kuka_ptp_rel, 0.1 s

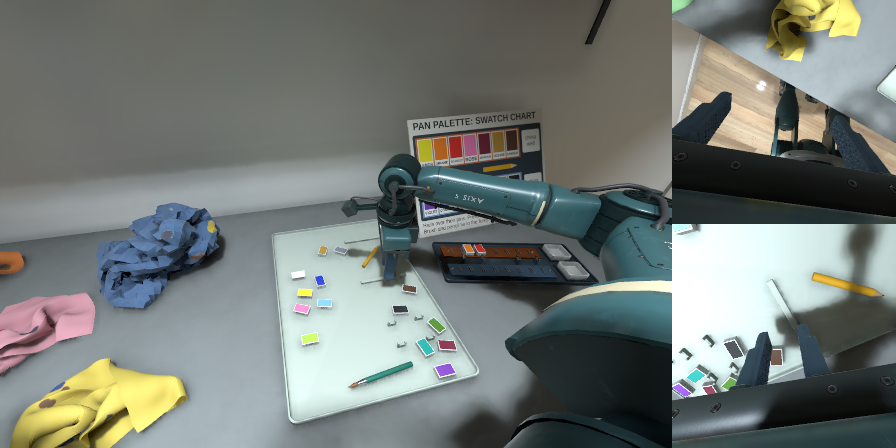R joints 64 68 -67 106 -100 91 -22, 426 -354 53, 0 -1 -100, 84 -54 0, 30. L joints -17 128 50 130 135 -86 61, 283 210 283, 0 0 -100, 0 -100 0, 110. Torso joints 335. Base. Head -30 36. Camera 105 -44 478, 70 -40 -59, -50 -87 0

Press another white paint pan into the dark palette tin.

R: PTP_REL {A1 0.40, A2 -3.85, A3 -0.38, A4 0.54, A5 -0.98, A6 1.20, A7 4.02}
